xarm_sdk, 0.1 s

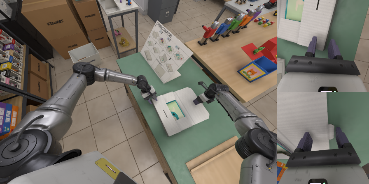R 666 -242 859, -4 2 -100, 82 -57 -5, 70. L 472 65 886, -11 -64 -76, -80 51 -31, 36. Base. Camera 213 32 1525, 37 22 -90, 52 -86 0
right.set_servo_cartesian([666.2, -242.3, 859.4, -177.3, 0.6, 54.9])
right.set_gripper_position(633)
left.set_servo_cartesian([472.3, 64.8, 886.3, -157.7, -34.9, -135.7])
left.set_gripper_position(321)
base.move(0.0, 0.0, 0.0)

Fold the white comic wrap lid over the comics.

right.set_servo_cartesian([663.0, -240.8, 853.4, -177.1, 0.7, 54.9])
right.set_gripper_position(669)
left.set_servo_cartesian([473.8, 62.3, 885.3, -157.9, -35.0, -135.7])
left.set_gripper_position(250)
base.move(-0.1, 0.3, 0.0)
